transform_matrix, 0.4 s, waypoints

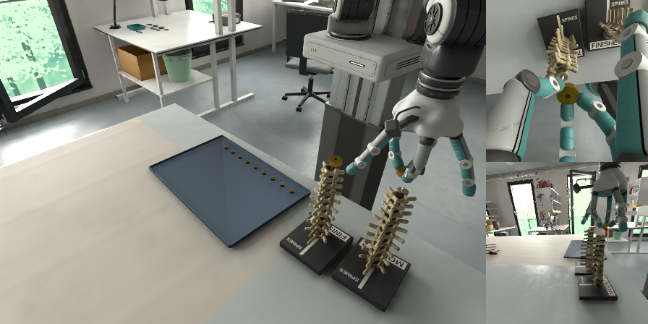R 482 512 279, 1 0 -100, -80 -60 0, 21, tips 0 -19 146, 95 -31 143, 12 16 146, -10 14 145, -91 -29 144. Base. Camera 974 721 626, -45 -68 -59, -83 56 -2
matrix: 0.604 -0.797 0.005 0.482 -0.797 -0.604 -0.005 0.512 0.007 -0.001 -1.000 0.279; gripper: 0.021; thumb: 0.000 -0.019 0.146; index: 0.095 -0.031 0.143; middle: 0.012 0.016 0.146; ring: -0.010 0.014 0.145; little: -0.091 -0.029 0.144
base: 0.000 0.000 0.000

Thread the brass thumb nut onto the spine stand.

matrix: 0.609 -0.793 0.001 0.478 -0.793 -0.609 0.002 0.518 -0.001 -0.002 -1.000 0.279; gripper: 0.007; thumb: 0.000 -0.006 0.139; index: 0.100 -0.032 0.140; middle: 0.007 0.005 0.140; ring: -0.005 0.005 0.141; little: -0.088 -0.029 0.145
